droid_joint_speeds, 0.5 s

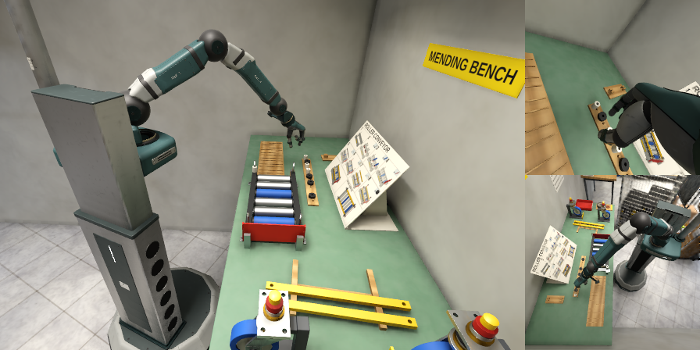R joints 39 52 85 5 1, 596 -413 122, 2 -1 -100, 77 -64 2, 19, tips 15 23 124, 15 70 125, 6 44 74. Torso joints 750. Base. Camera -548 -728 654, 79 33 -52, 40 -92 2

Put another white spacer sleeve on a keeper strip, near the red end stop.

[-0.04, 0.52, -0.89, 0.35, -0.03, 0.80, 0.000, 0.000, 0.000, 0.000, 0.000, 0.000, 0.000, 0.000, 0.000, 0.000, 0.000, 0.000, 0.000]
